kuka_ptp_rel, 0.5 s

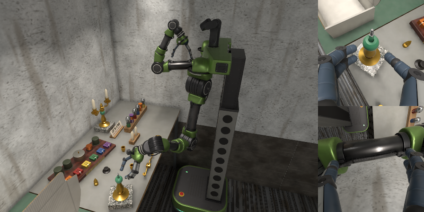R joints -3 75 131 -2 114 1, 269 -208 1389, 0 0 -100, 100 0 0, 126, tips 0 -75 146, 12 74 147, -12 74 147. L joints 66 6 119 48 -90 75, 390 650 983, 43 57 -71, 79 -61 -1, 53, tips 0 36 145, 12 -35 146, -12 -35 146. Torso joints 604. Base. Camera -22 1383 1854, 25 -83 -49, -96 -28 -1

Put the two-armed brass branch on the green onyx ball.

L: PTP_REL {A1 -5.91, A2 -6.83, A3 7.59, A4 -7.76, A5 0.88, A6 19.00}
L: GRIP(41.8)
L: SET_thumb({thumb_x 0.0, thumb_y -2.1, thumb_z 0.2})
L: SET_index({index_x 0.0, index_y 2.2, index_z 0.1})
L: SET_middle({middle_x 0.0, middle_y 2.2, middle_z 0.0})
